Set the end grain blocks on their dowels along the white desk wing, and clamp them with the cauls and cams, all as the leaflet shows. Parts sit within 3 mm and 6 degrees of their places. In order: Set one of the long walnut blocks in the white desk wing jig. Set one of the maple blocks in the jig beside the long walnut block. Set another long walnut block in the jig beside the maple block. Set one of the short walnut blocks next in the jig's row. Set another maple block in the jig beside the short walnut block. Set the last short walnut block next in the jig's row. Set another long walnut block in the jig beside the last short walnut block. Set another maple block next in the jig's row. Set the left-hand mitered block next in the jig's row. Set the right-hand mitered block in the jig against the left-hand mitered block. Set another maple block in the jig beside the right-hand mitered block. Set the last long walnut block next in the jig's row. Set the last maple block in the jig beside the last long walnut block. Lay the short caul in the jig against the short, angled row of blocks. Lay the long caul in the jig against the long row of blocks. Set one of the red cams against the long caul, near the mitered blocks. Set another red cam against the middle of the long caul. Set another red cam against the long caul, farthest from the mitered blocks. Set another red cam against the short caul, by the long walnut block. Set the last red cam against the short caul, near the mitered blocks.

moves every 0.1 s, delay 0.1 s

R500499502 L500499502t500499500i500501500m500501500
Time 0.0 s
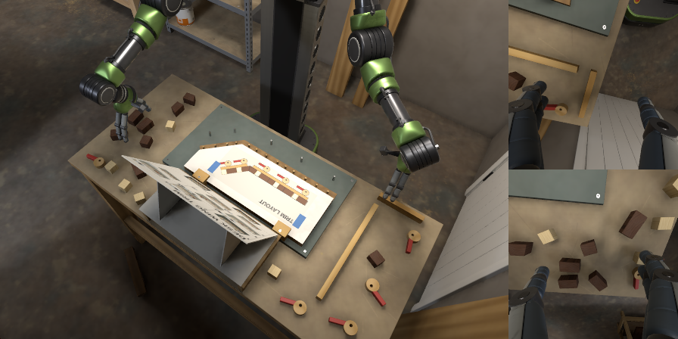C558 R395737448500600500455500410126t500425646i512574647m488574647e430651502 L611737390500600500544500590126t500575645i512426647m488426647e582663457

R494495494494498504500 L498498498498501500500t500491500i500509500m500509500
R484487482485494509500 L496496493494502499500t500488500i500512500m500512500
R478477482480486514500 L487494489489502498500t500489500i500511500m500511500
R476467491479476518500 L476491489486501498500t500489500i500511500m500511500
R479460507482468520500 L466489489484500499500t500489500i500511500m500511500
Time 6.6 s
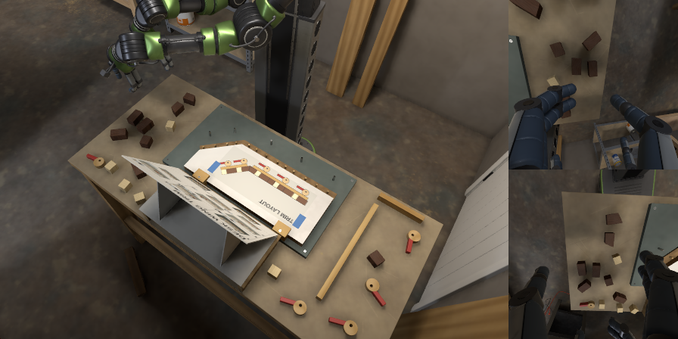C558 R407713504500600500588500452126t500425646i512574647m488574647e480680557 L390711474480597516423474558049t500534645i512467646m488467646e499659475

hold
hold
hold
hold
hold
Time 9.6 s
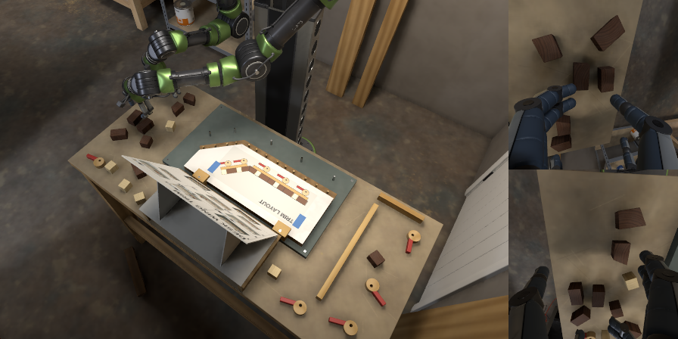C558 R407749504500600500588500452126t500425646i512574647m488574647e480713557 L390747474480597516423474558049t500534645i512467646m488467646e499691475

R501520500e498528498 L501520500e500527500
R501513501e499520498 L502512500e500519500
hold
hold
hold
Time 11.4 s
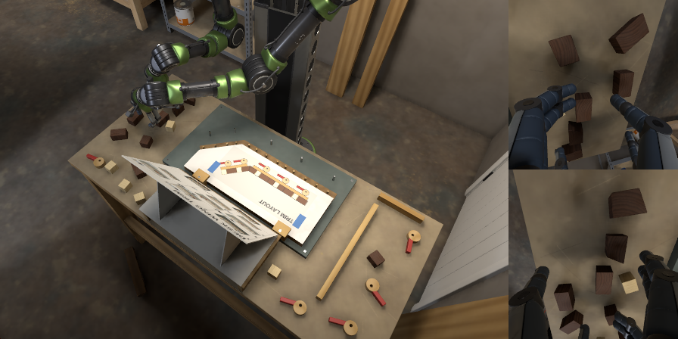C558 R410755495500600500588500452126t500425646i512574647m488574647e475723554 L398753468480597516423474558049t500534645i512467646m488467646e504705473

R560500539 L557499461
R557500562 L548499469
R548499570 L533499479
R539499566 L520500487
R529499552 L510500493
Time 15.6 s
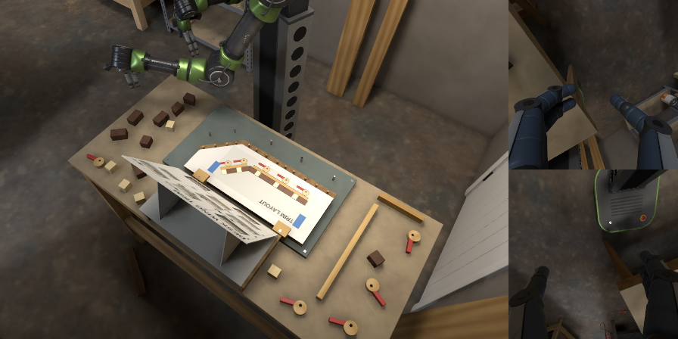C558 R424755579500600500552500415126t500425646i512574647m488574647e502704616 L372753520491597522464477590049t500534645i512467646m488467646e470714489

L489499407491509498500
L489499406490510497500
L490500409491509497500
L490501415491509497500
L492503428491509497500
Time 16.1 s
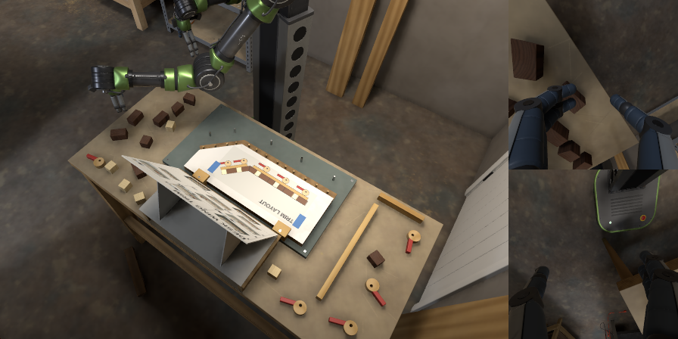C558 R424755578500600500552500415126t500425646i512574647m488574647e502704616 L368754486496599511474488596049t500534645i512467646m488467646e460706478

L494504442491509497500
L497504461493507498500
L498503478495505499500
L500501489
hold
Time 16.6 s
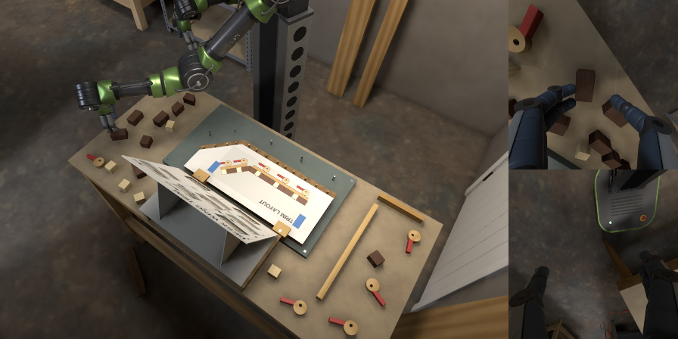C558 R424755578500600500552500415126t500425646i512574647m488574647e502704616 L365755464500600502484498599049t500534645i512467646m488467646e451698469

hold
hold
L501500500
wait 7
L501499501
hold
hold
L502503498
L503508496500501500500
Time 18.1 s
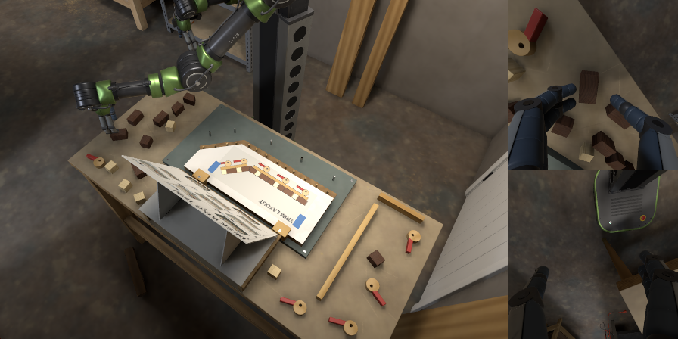C558 R424755579500600500552500415126t500425646i512574647m488574647e502704616 L365756463500600500485500599049t500534645i512467646m488467646e451697469

L503517494
L503524494499502500500
L503524496
L502519498t500496500i500504500m500504500
L501511499t500488500i500512500m500512500
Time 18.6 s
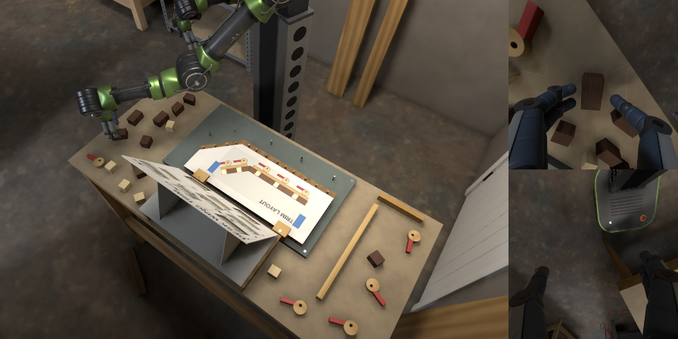C558 R424755578500600500552500415126t500425646i512574647m488574647e502704616 L365762462500600500487500599049t500534645i512467646m488467646e450696468

L501505500500500500500t500488500
Lt500497500i500503500m500503500
Lt500488496i500509498m500509498
Lt500479491i500516494m500516494
L501500500t500473487i500522492m500522492
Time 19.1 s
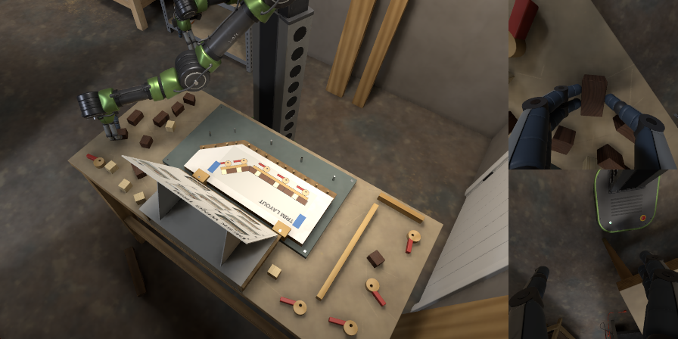C558 R424755579500600500552500415126t500425646i512574647m488574647e502704616 L365765461500600500487500599031t500524645i512476647m488476647e450696468

Li500522492
L501499500t500474488i500524491m500524491
L501495500
L501488500
L501476500
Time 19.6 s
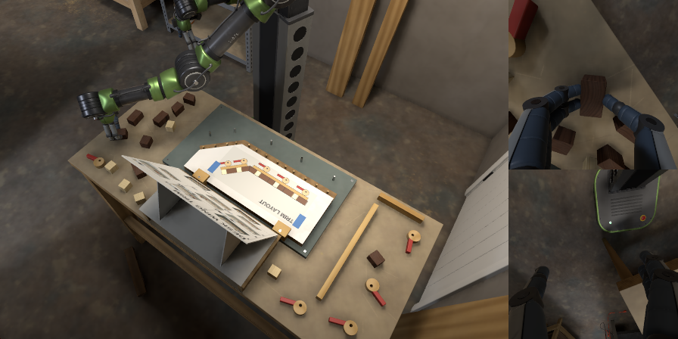C558 R424755579500600500552500415126t500425646i512574647m488574647e502704616 L365765461500600500487500599028t500521644i512477646m488477646e450696468

L503465500
L509464498500498500500
L520470494500494500500
L539481487500487499500
L559490480500481499500
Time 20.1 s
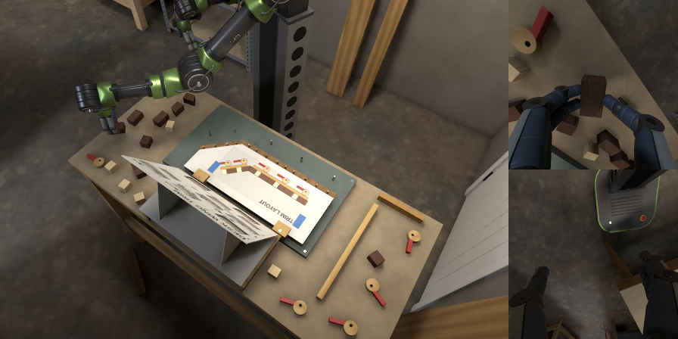C558 R424755579500600500552500415126t500425646i512574647m488574647e502704616 L367754461500600500485500599028t500521644i512477646m488477646e453699469

L576496474500476500500
L587499471500472500500
L593499470500470500500
L595499470500469499500
L595499470500469499500
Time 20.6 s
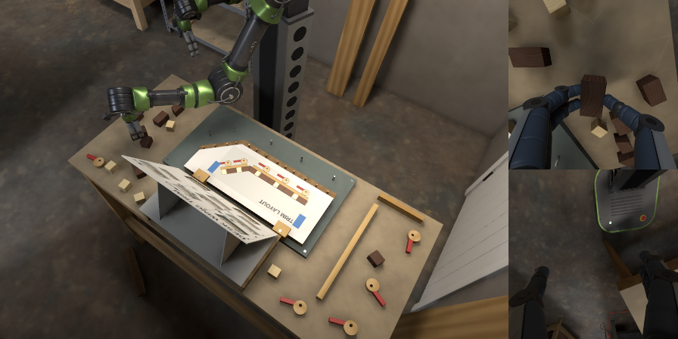C558 R424755578500600500552500415126t500425646i512574647m488574647e502704616 L393752451500600499456500590028t500521644i512477646m488477646e478716470

L594500470500469499500
L594500469500469499500
L594500469500469499500
L594500469500469499500
L594500469500469499500
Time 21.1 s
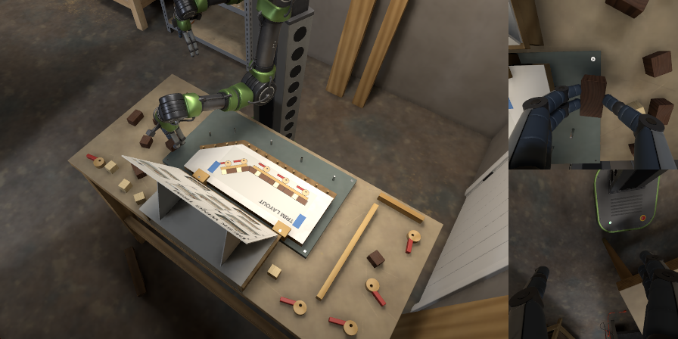C558 R424755578500600500552500415126t500425646i512574647m488574647e502704616 L429752439500600500424500565028t500521644i512477646m488477646e506725479

L594500470500469499500
L594500469500469499500
L594500469499469499500
L594500469499469499500
L593501469499469498500
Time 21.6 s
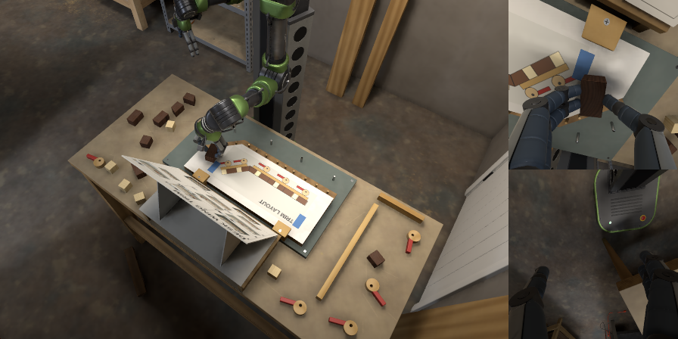C558 R424755578500600500552500415126t500425646i512574647m488574647e502704616 L465752427499600501405499530028t500521644i512477646m488477646e519725494

L593501469500469498500
L594501469500469498500
L594501469500470499500t500475489i500525490m500525490
L595501468500469499500
L595500468500469498500
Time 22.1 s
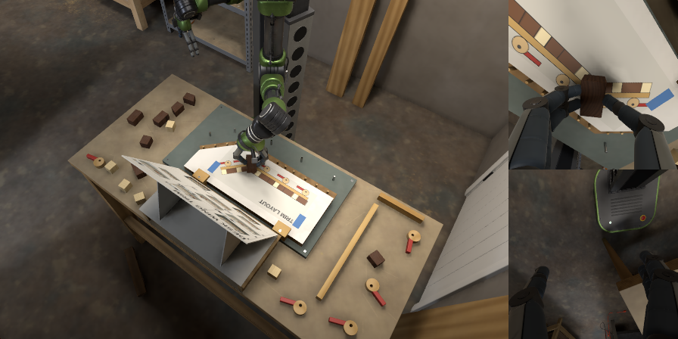C558 R424755579500600500552500415126t500425646i512574647m488574647e502704616 L500752415499600501401499490028t500521644i512477646m488477646e515725498

L595500468500469498500
L594500468500469498500
L592500469500469498500
L588500471500469498500
L578500474500470498500
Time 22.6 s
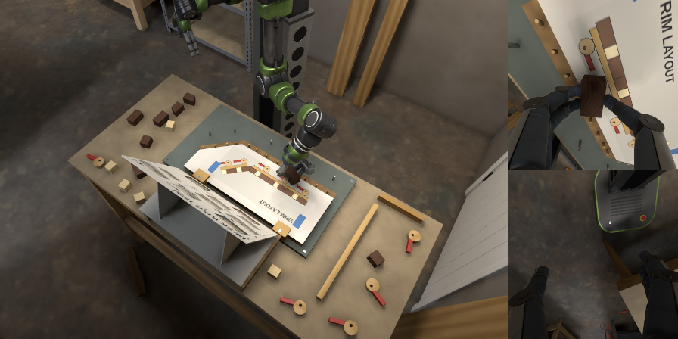C558 R425755578500600500552500415126t500425646i512574647m488574647e502704616 L535752403499600501413500451028t500521644i512477646m488477646e517725485

L565500479499471499500
L547500485499477499500
L530500490499483499500
L517499494500489499500
L509499496500493499500
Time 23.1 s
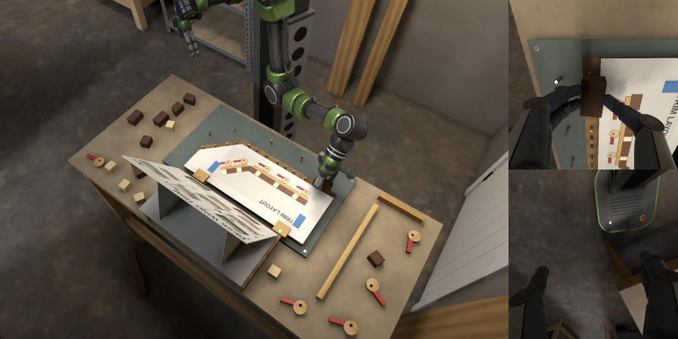C558 R425755578500600500552500415126t500425646i512574647m488574647e502704616 L558752395499600501435500424028t500521644i512477646m488477646e524724475

L505499498
Lt500475490
hold
hold
hold
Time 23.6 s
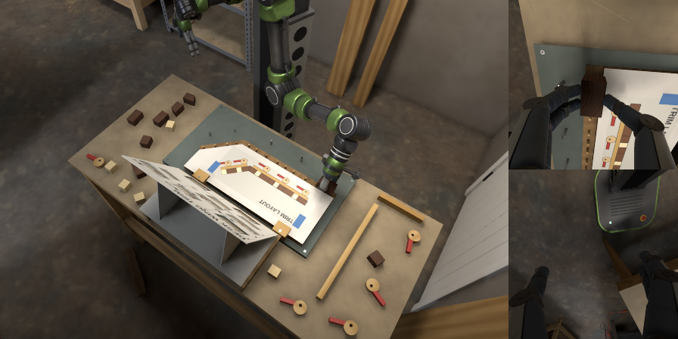C558 R425755578500600500552500415126t500425646i512574647m488574647e502704616 L561752394500600501439501420028t500522644i512477646m488477646e525724475

hold
hold
hold
L498500501
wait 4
L502497500500499499500
L503496500501499499500
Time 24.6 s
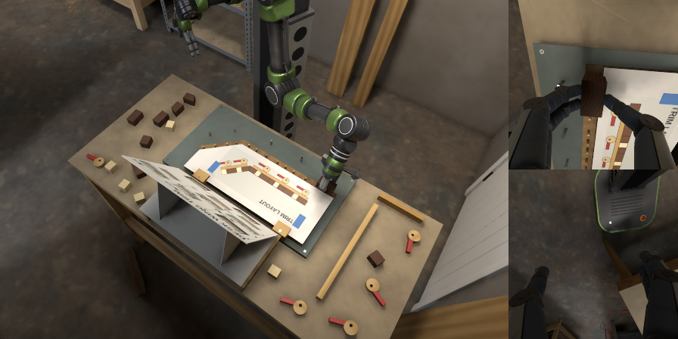C558 R425755578500600500552500415126t500425646i512574647m488574647e502704616 L560752394500600501439501420028t500522644i512477646m488477646e524724475

L505495499501498499500
L505495499502498499500
L504501499
L503506500
L501511499
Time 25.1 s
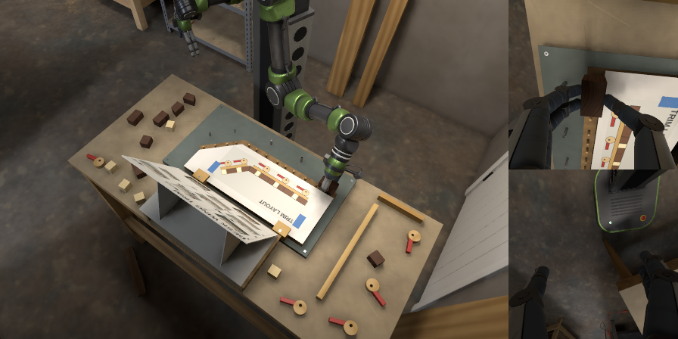C558 R425755578500600500552500415126t500425646i512574647m488574647e502704616 L562751394501600502441502419028t500522644i512477646m488477646e525724473

L501512499
L500510498
L500508498
L500506499
L500505500
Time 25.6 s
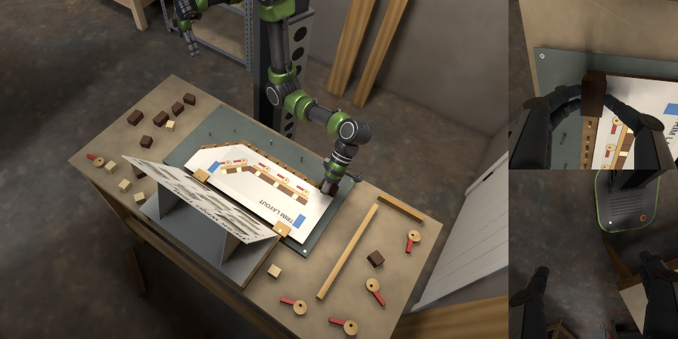C558 R425755578500600500552500415126t500425646i512574647m488574647e502704616 L563755393501600503441503419028t500522644i512477646m488477646e525724474

L500505500
L499506501
L499506501
hold
L499502501
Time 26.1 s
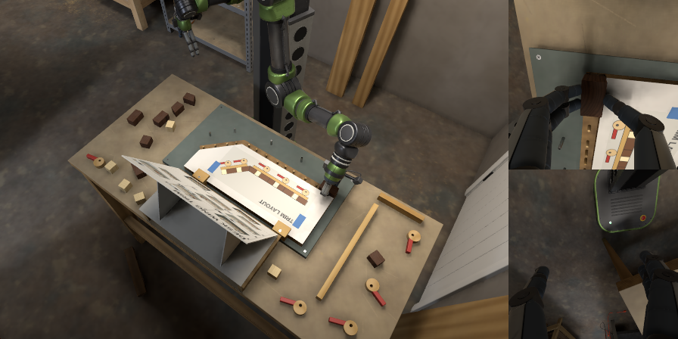C558 R425755578500600500552500415126t500425646i512574647m488574647e502704616 L563757393501600503441503419028t500522644i512477646m488477646e525724474

hold
hold
L499500501
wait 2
R499500495500498500500 L499501501t500487496i500513496m500513496
R498499486500496500500 L499502501t500499500i500501500m500501500
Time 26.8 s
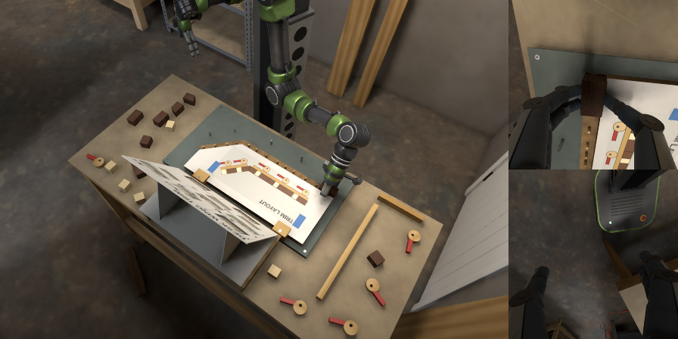C558 R425755578500600500552500415126t500425646i512574647m488574647e502704616 L563758393501600503441503419028t500522644i512477646m488477646e525724474

R496498467500489500500 L499500501t500501500i500499500m500499500
R494497449500482500500 L499497501t500502500i500497500m500497500
R494498437500476500500 L499488501t500504500i500497500m500497500
R494499433500472500500 L498479500t500507500i500494500m500493500
R496499442500473499500 L493476501t500508500i500494500
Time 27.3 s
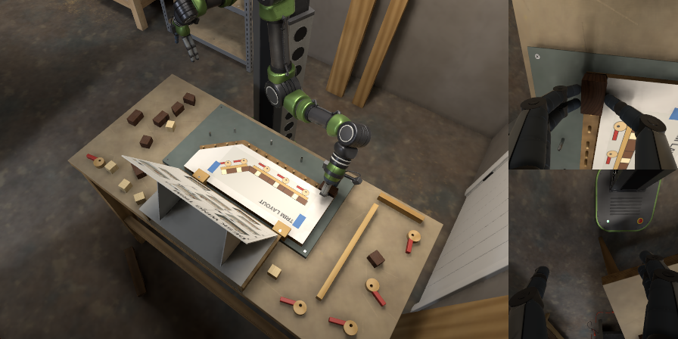C558 R423754566499600500565501424126t500425646i512574647m488574647e485710621 L562758393501600503441503419034t500525645i512474646m488474646e525724474

R498499455500476499500 L484479502t500506501
R499499472499483499500 L465487507500502499500
R500500485499490500500 L444492512500504498500
R499500494 L425496519499507497500
L414498524499509495500
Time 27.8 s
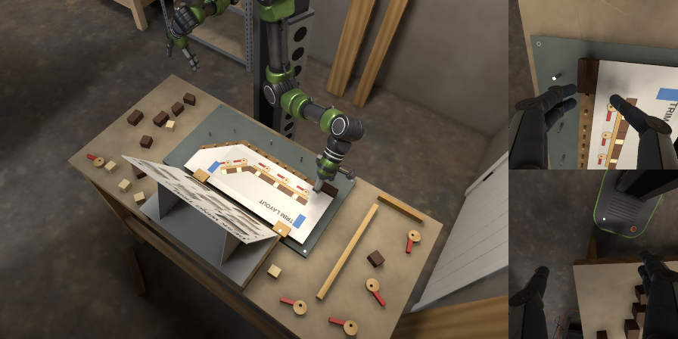C558 R422754549500600500584500445126t500425646i512574647m488574647e471716616 L554751394502600503440503420048t500533645i512468646m488468647e522725477

L409499528499512494500
L407499531499513493500
L407499531499514493500
L407499532500515493500
L407499531500515493500
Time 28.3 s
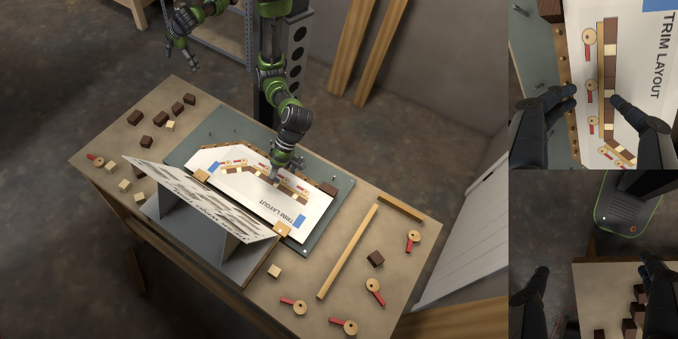C558 R422754548500600500584500447126t500425646i512574647m488574647e470717616 L520751404511599501430509429048t500533645i512468646m488468647e514725496

L407499531501515493500
L406500529501514493500
L405500528501514493500
L404500526501514493500
L403500523501514493500
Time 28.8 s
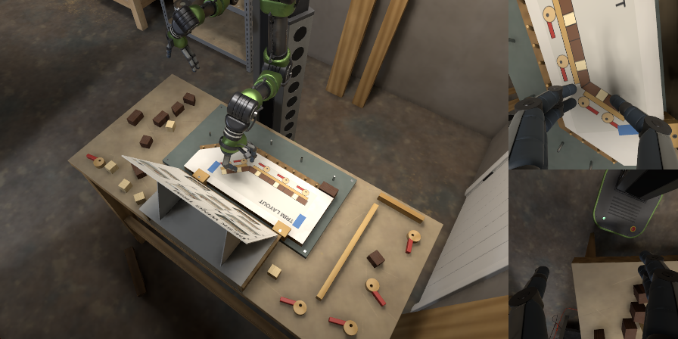C558 R422754548500600500584500446126t500425646i512574647m488574647e470717616 L485750415522597498419518444048t500533645i512468646m488468647e521725499

L402500520502511494500
L401500517502508496500
L401500511
L402499505501503500500
L403499493500502500500
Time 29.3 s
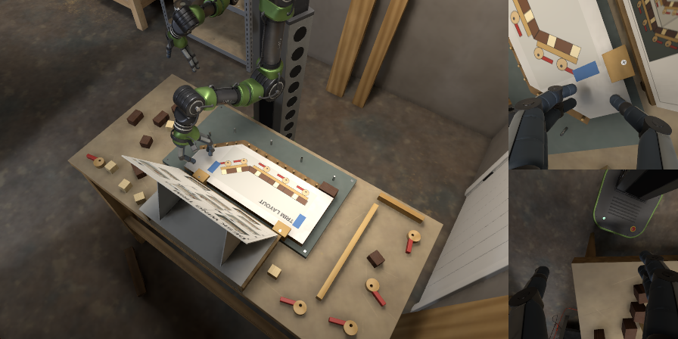C558 R422754548500600500584500446126t500425646i512574647m488574647e470717616 L448751423530595496414525456048t500533645i512468646m488468647e509725482

L405498482499503500500
L411499466
L420498452500500501500
L435498440
L451498433501498502500
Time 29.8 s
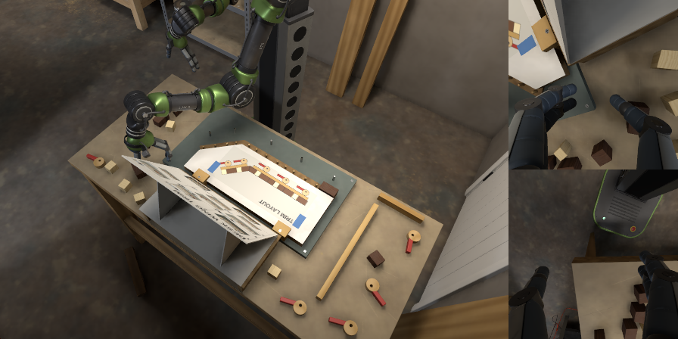C558 R421754548500600500584500446126t500425646i512574647m488574647e470717616 L413751416531595495413527459048t500533645i512468646m488468647e482717468

L468498435
L481498442
L491498457
L496498473
L499499486
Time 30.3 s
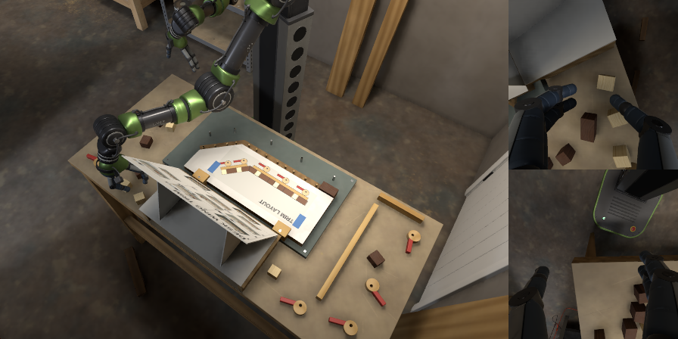C558 R421754548500600500584500446126t500425646i512574647m488574647e470716617 L399751393531595497413526458048t500533645i512468646m488468647e467704453

L500499494
hold
hold
hold
hold
hold
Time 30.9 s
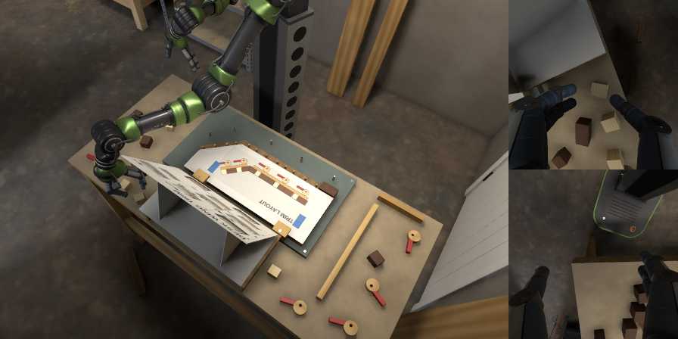C558 R422754548500600500584500446126t500425646i512574647m488574647e470716616 L398751390530595496413526458048t500533645i512468646m488468647e466702451

hold
R501500501 L502499500
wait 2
R500500501
hold
L501499501
hold
